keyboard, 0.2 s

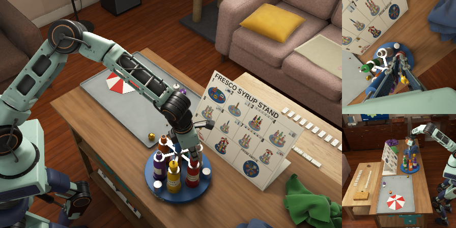R 73 971 646, 23 97 7, 28 0 -96, 7. Base. Camera 1184, -1 76 65, 100 1 0

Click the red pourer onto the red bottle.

> x6
